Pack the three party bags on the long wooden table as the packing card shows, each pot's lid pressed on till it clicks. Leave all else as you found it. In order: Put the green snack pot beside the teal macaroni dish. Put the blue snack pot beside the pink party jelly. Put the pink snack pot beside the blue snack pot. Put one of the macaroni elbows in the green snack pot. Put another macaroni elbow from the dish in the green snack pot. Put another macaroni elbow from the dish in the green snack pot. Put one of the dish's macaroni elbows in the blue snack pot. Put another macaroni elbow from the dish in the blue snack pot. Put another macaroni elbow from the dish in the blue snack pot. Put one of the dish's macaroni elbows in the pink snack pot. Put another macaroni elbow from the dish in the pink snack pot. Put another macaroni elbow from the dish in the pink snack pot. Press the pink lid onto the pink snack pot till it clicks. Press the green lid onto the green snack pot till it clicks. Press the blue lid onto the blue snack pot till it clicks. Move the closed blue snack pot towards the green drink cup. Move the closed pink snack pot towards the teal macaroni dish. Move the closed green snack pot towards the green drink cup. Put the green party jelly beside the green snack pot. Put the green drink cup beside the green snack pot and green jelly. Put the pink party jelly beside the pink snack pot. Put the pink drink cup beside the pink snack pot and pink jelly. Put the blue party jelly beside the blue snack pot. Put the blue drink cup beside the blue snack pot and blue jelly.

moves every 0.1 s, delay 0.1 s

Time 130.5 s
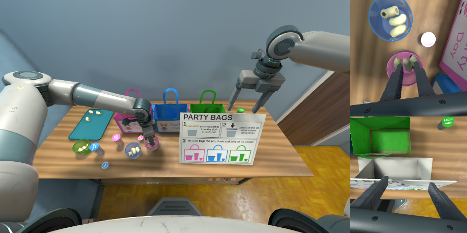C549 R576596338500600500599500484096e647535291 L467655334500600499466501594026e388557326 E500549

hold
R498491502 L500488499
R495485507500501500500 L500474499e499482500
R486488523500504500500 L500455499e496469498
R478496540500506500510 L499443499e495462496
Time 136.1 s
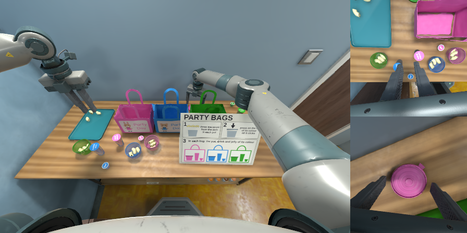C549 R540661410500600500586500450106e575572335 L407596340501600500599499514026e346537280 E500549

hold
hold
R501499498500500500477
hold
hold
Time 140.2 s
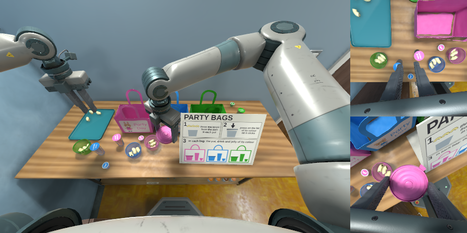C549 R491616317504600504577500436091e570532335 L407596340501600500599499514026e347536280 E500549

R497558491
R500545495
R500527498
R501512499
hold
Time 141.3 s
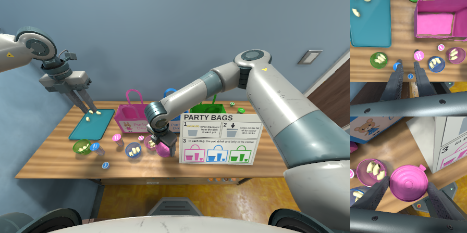C549 R488640315503600504577500436091e564548338 L407596340501600500599499514026e346536280 E500549

R456508532505500496500
R453509534506501496500e448506495
R457509531505501496500e453506494
R469510522504500498500e463507494
R482512514503500499500
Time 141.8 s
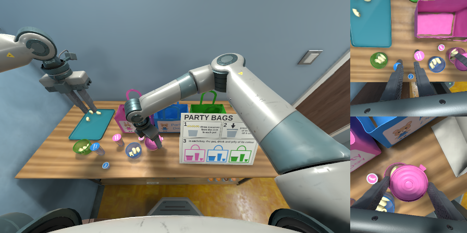C549 R471644328510599509576498435091e546550336 L408597340501600500599499514026e347537280 E500549

R493515506
R499515503
R503511503
R505506505500500501500
R505503505497500503500
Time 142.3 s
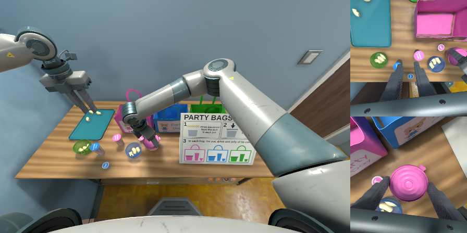C549 R468650331511599512576499435091e540554336 L408596340501600500599499514026e347536280 E500549

R503502503494500506500
R502503500491500508500
R502503499491500508500
R501503499493500506500
R500502498
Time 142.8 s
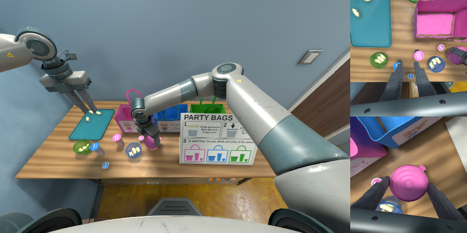C549 R469652332502600502576500435091e548558337 L408596340501600500599499514026e347536280 E500549

hold
hold
hold
hold
hold
hold
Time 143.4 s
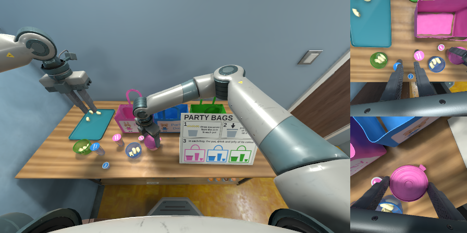C549 R469652332500600500576500435091e550559337 L408597340501600500599499514026e347536280 E500549

R501499500
R502500500
hold
hold
R501499499
hold
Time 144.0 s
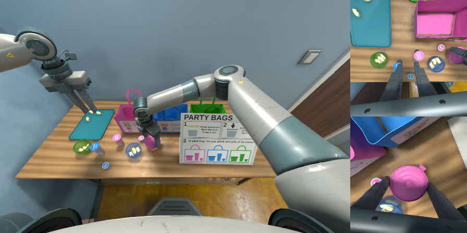C549 R469652332500600500576500435091e550560337 L407597340501600500599499514026e347536280 E500549

hold
R500502499
R500504499
R500507498500499500500
R501508498
R501508498
R501508498
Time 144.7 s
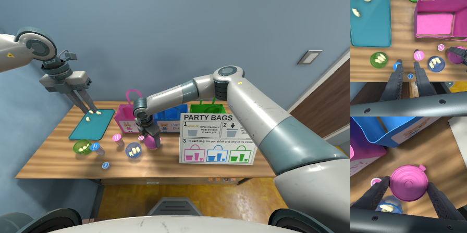C549 R469653333500600500576500435091e550560337 L407596340501600500599499514026e347537281 E500549

hold
hold
R501505498500500501510
R501502498
hold
hold
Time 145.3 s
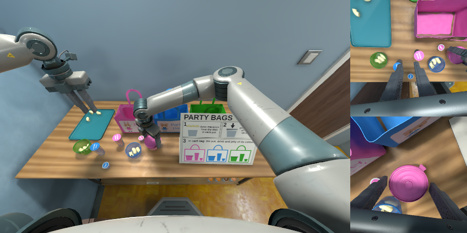C549 R469654332500600500576500436101e550561337 L407597340501600500599499514026e347537280 E500549

R501497498
hold
hold
hold
hold
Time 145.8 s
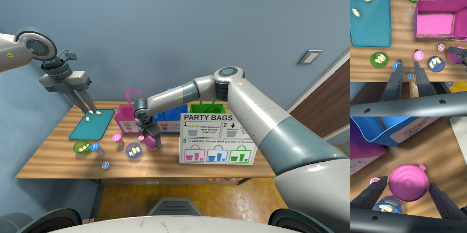C549 R469654332500600500576500436101e550561337 L407596340501600500599499514026e347536280 E500549

hold
hold
R501486499e501489501 L503499510
R502473499 L504499523500502501500e511497520
R507455500 L507499541500503501500e518493531
R514443500500499500500 L508499554501504501540
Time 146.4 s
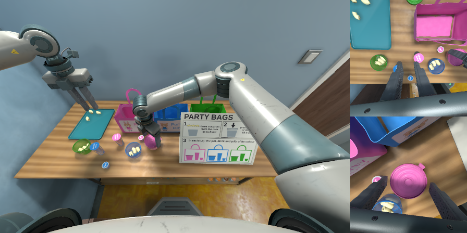C549 R469648332500600500576501436101e551557337 L408596344501600500599499513026e348536283 E500549

R525439501499497500500 L510501562501504500540
R534439501499495500500 L510501566501504500540
R541441501499494500500 L510500567501504501540
R544442501500494500500 L510500567501504501538
R545442501500494500500 L509500567501505501500e545498547
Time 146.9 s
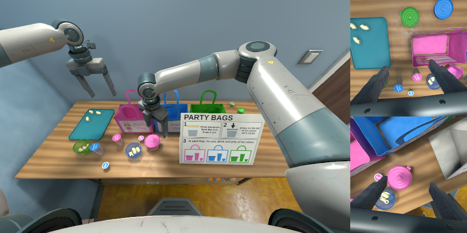C549 R481624332499600500580501440101e563542337 L412597371500600499600500507106e360534300 E500549

R545442501500494499500 L509504566501505501500e547501544
R545442502499493499500 L508516560502504501500e545508541
R547445502499493499500 L507532551502503501500e540517535
R553455502499492499500 L505548537
R560467503500492500500 L503559524
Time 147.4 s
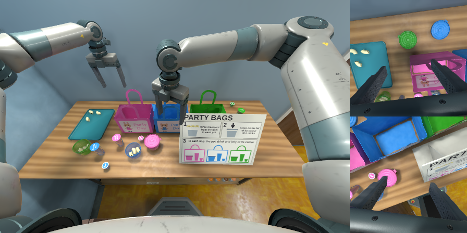C549 R499600333499600500585501448101e582527332 L415603396500600499600500501106e378535317 E500549

R567480503500491500500e563496478 L502565515502501500500
R571489503500491499500 L502567511
R572495503500490499500 L502567507501501500500
R572498503499490499500 L502565504
R572499504499490499500 L500555501
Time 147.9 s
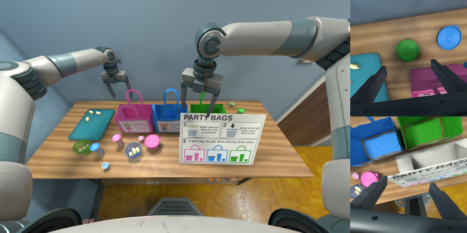C549 R527594335499600500592501460101e609525322 L416631403500600500600500500106e385549323 E500549

R572500503500490499500 L501542500
R572500503500490499500 L500524499
R572499503500490499500e552513458 L500511498
R572499503500490499500e548511456
R569500503500490499500
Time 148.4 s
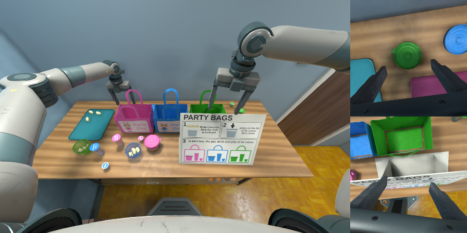C549 R557594336499600500597501474101e633531306 L416645403500600500600500500106e386558324 E500549

R557504502500492499500 L500499499
R542508502500494499500
R524508501
hold
hold
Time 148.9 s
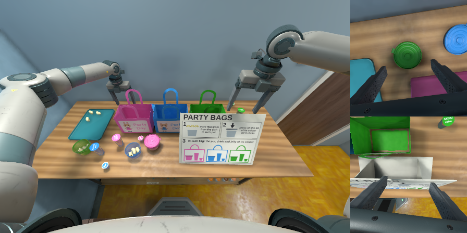C549 R576596338499600499599500483101e647536291 L416645403500600500600500500106e386558325 E500549

hold
hold
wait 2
R498499499
L499499499
hold
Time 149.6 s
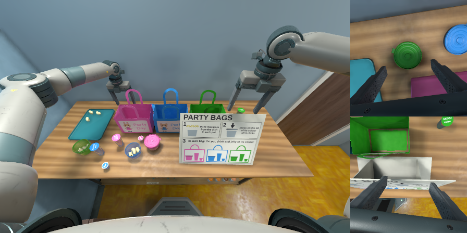C549 R577596338500600500599500483101e647536291 L416645403500600500600500500106e386558324 E500549

hold
hold
L500500499500497500500
L500501500500492500500
L500503501500486500500
L499504503500482500500
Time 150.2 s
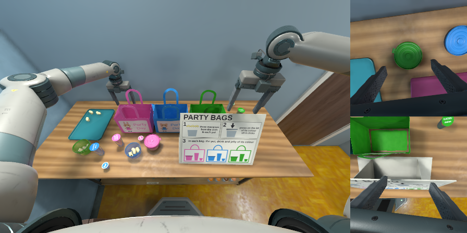C549 R576596338500600500599500483101e647536291 L416645403500600500600500505106e387559325 E500549

L499505503500480500500
L500508503500479500500
L500521502500484500500
L500535501500490500500
L500539500
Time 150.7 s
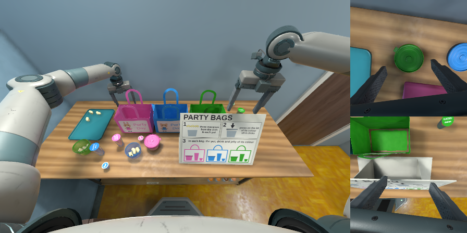C549 R576596338500600500599500483101e647536291 L415649405500600500596500530106e389561326 E500549

L500535499
L500526499
L500521498501500501500
L499512499
L500506499
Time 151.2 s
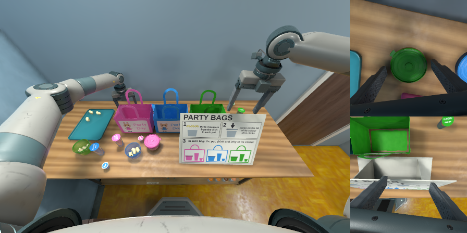C549 R576596337500600500599500483101e647536291 L415663405500600500594500533106e393569327 E500549

L500501499
L500500498500500500477
L500499498
hold
hold
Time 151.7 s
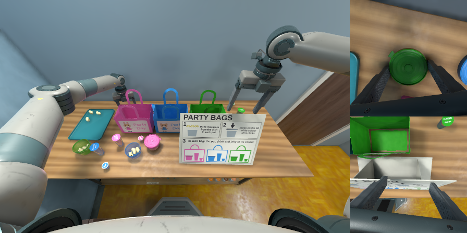C549 R576596338500600500599500483101e647536291 L415665405499600500594501533090e393570327 E500549

L500496499
L500487499
L500474499
L499456499e494473500
L499442498
L499432496
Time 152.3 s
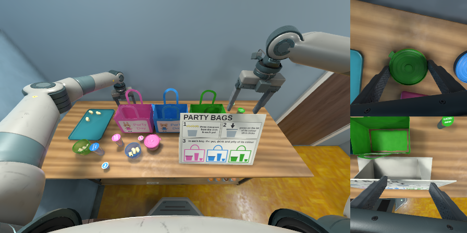C549 R576596337500600500599500483101e647536291 L415658405499600500594501533091e391566326 E500549

L499430493
L498429492
L498430491
L497430490
L497430487
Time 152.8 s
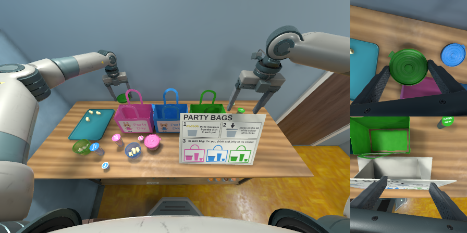C549 R576596338500600500599500483101e647536291 L415629404499600501594500533091e385550324 E500549

L496433482500500500500
L494440475
L490462460
L485486447500500500500e460489465
L482507438501500500500e453500458
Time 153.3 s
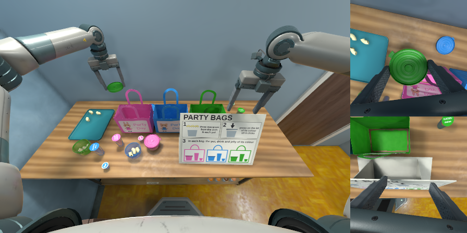C549 R576596338500600500599500483101e647536291 L413603396499600501594500533091e377537317 E500549

L482518435
L483523434
L483525435500500500500
L484526435
L484527435500500500500
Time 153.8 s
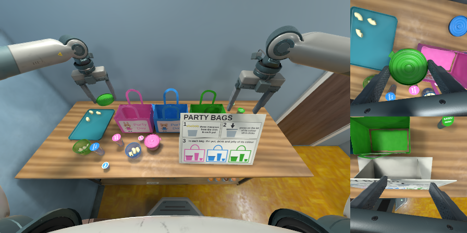C549 R576596338500600500599500483101e647536291 L405609370499600503594500533091e357539298 E500549

L484530437500500500500
L485534440501500500500e474515454
L487542448
L489547456
L492545467
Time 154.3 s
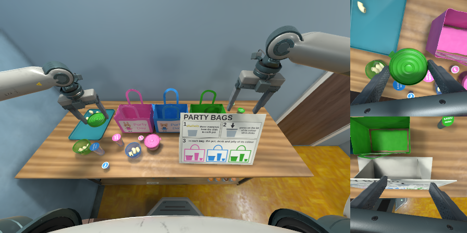C549 R576596338500600500599500483101e647536292 L398623345498600505594500533091e344546278 E500549

L495537477
L498522486
hold
hold
hold
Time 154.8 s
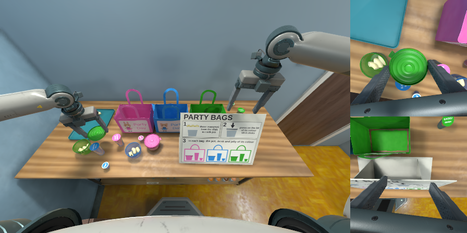C549 R576596338500600500599500483101e647536292 L396637336498600505594500533091e341551271 E500549

hold
L491499495502500501500
L479499491503500501500
L463499483505499502500
L452499478505499502500
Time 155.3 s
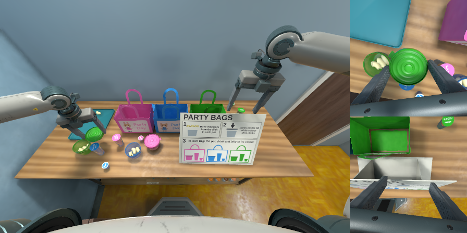C549 R576596338500600500599500483101e647536291 L392637334497600507594500533091e339552268 E500549

L445502475506499503500
L446506476506500503500
L460515482
L477523490503500502500
L492525496
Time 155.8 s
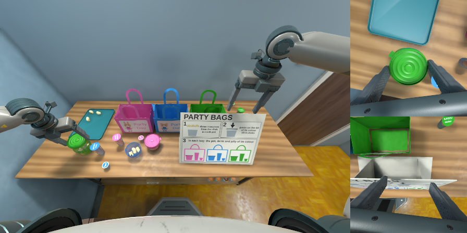C549 R577596338500600500599500483101e648536292 L372640327495599514594500534091e334555246 E500549

L498522499
L500518499
L500515499
L499510502
L498505505
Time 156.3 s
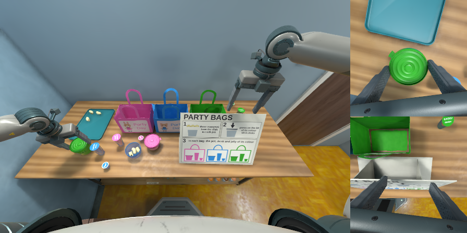C549 R576596338500600500599500483101e647536292 L370649326494599515594501534091e334556245 E500549

L499502506496500498500
L500502503492500497500
L500503501489500496500
L500503500489500496500e503497525
L501502499492500497500
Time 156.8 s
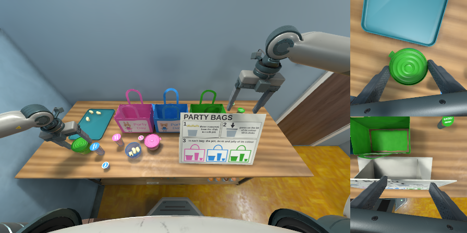C549 R576596338500600500599500483101e647536292 L369651328497600506594501534091e335556251 E500549

L501501499
hold
L501500498
hold
hold
hold
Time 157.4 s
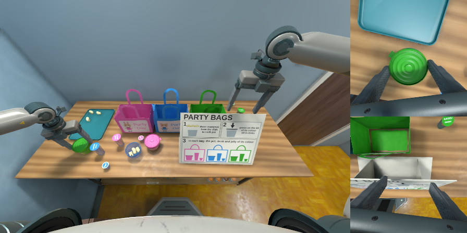C549 R577596338500600500599500483101e647536292 L370652328499600501594501534091e336555255 E500549

hold
L500502499499500500500
L500505499499500499500
L500507499
L501507498
L501508498
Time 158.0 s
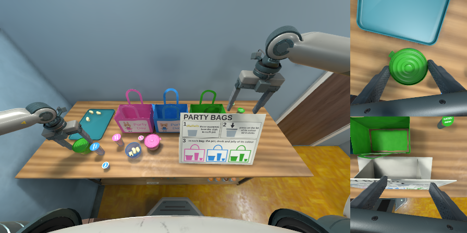C549 R576596338500600500599500483101e647536292 L369653328500600500594500534091e336555256 E500549

hold
hold
L500504498500500498510
L500501498
L499500498
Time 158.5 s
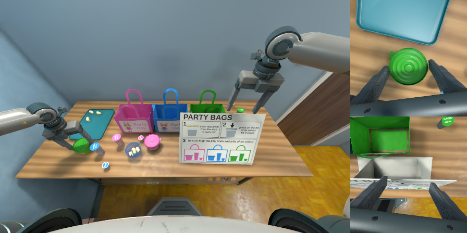C549 R576596338500600500599500483101e647536292 L370654328500600500594500534101e336555256 E500549

L500496499500500499500
hold
L501497499
hold
hold
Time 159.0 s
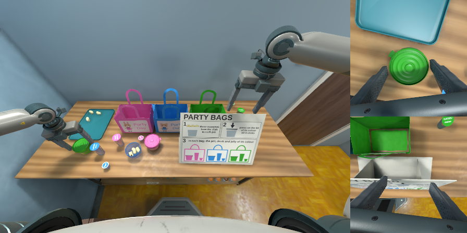C549 R576596338500600500599500483101e647536292 L369654327501600500594499534101e336556255 E500549

hold
hold
L501487499
L502473500
L507457505500498500500
L514448512500495500500
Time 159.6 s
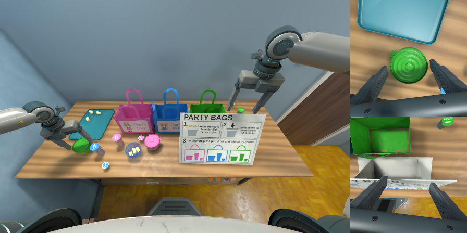C549 R577596338500600500599500483101e647536292 L370650328501600500594499534101e336555254 E500549

L525447524500491500500
L534452533500488501505e511484541
L540457539500486501500
L542458541500486501500
L542459540499486500500
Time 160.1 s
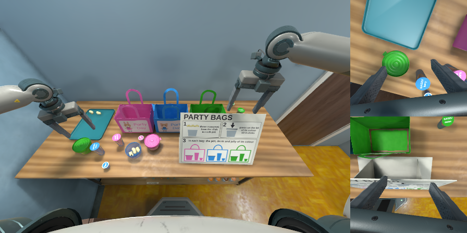C549 R577596338500600500599500483101e647536292 L380630338501600500589499546106e338550264 E500549

L543459540500486500500
L542459541500485500500
L543459541500485500500
L543460541500485500500
L543460541501486500500e535475548
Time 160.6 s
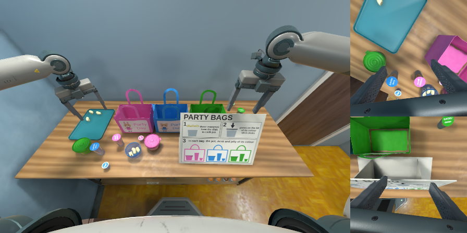C549 R576596338500600500599500483101e647536292 L397613355500600500577500564106e348542285 E500549

L543461542501486500500
L544463542501485500500
L546471544500484500500
L548480546500483500500
L549488548501483500500
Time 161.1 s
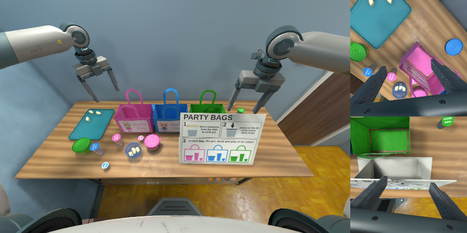C549 R576596338500600500599500483101e647536291 L416598373500600500561500579106e364532305 E500549

L550493550501483500500
L550496549501483501500
L551497549501482501500
L551499549501482501500
L549502548501483500500
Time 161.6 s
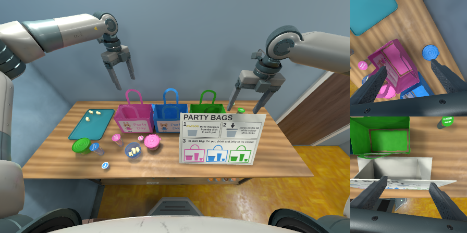C549 R576596338500600500599500483101e647536291 L437595393500600499540501592106e389530323 E500549

L543517542501485500500
L534533535502488500500
L522551523502492500500e539530518
L511562513502495500500e522532511
L503569505e510536507
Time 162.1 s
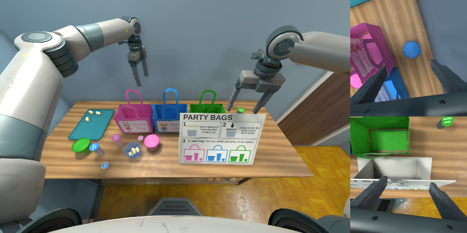C549 R576596337500600500599500483101e647536291 L454603410500600499520501598106e414536335 E500549

L499571500e505540506
L499571499501500500500
L499568498
L499559498
L499545498
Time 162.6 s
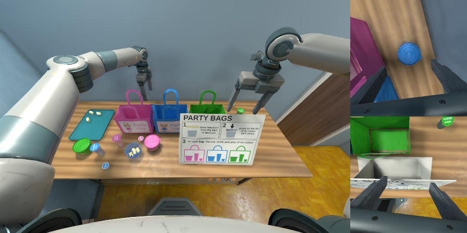C549 R576597337500600500599500483101e647537291 L456634412500600499518501598106e417552337 E500549

L499526498
hold
hold
L498500499
hold
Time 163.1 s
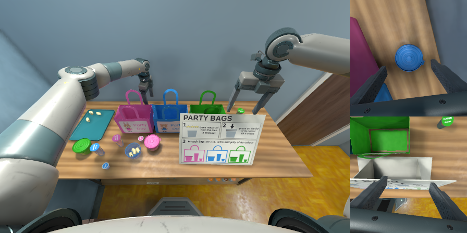C549 R576597337500600500599500483101e647537291 L456645412500600500518500598106e418559337 E500549

hold
hold
hold
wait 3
L499508498
L499518498
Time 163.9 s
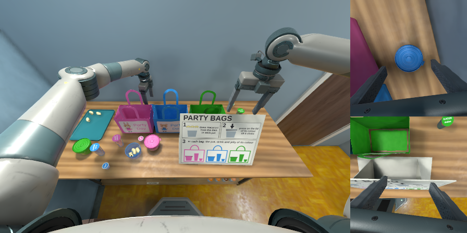C549 R576597337500600500599500483101e647537291 L456646412500600500518500598106e418559337 E500549

L499532498
L499539499
L499537499
L499530499
L499523498
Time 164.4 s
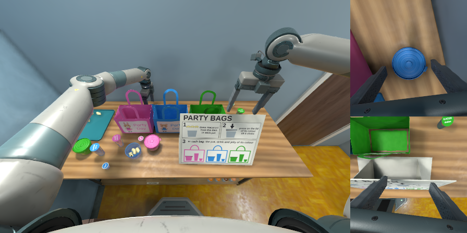C549 R576597337500600500599500483101e647537291 L455659412500600500518500598106e421567337 E500549

L499518498
L499511498
L499505498
hold
L499499498500500500477
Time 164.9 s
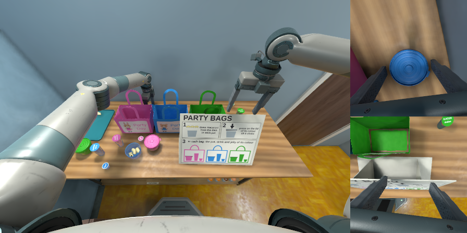C549 R576597337500600500599500483101e647537291 L455665412500600500518500598106e424572336 E500549

hold
hold
hold
L499497499
L499486499
L499472498501500500490
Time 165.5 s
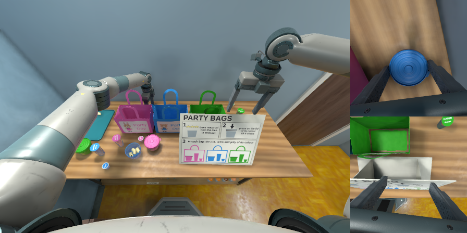C549 R576597337500600500599500483101e647537291 L455665412500600500518500598091e424572336 E500549

L499453498
L500440496
L500430496499501500500
L500427494499502500500
L500426494
